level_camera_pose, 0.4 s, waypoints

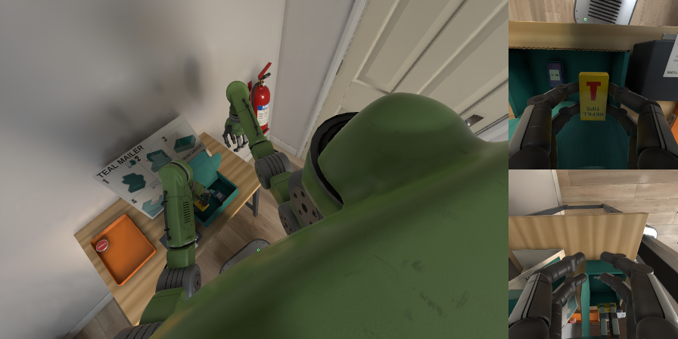R -91 641 489, -13 98 -16, 77 0 -64, 22, tips 18 -19 147, 18 18 147, -18 19 147, -18 -19 147. L -239 711 238, -1 100 -1, -63 -1 -77, 33, tips 18 25 146, 18 -25 146, -18 -25 145, -18 25 146. Base. Camera 820, 0 87 49, 100 0 0
R477660372487598484577500436022t500500500i500500500m500500500r500500500 L440678310499600499437499423033t500500500i500500500m500500500r500500500 B500500500

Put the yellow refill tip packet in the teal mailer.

L443678314500600500437500423020t500485495i500524492m500522492r500478492
